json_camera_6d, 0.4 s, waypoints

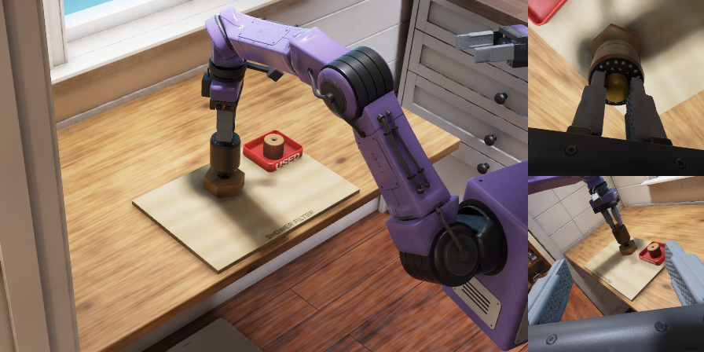R 402 -248 1708, -99 13 -8, -12 -37 92, 94. L -73 -88 1688, -5 80 60, -13 59 -80, 24. Base. Camera 1095, 5 -80 -60
{"right": {"position": [0.402, -0.248, 1.708], "rotation": [-0.086, -0.920, -0.383, -0.124, -0.372, 0.920], "gripper": 0.094}, "left": {"position": [-0.073, -0.088, 1.688], "rotation": [0.990, 0.121, -0.075, -0.132, 0.588, -0.798], "gripper": 0.024}, "base": [0.000, 0.000, 0.000]}

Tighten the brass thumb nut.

{"right": {"position": [0.402, -0.248, 1.708], "rotation": [-0.086, -0.920, -0.384, -0.124, -0.372, 0.920], "gripper": 0.094}, "left": {"position": [-0.073, -0.087, 1.689], "rotation": [0.587, 0.511, -0.628, -0.808, 0.316, -0.497], "gripper": 0.013}, "base": [0.000, 0.000, 0.000]}
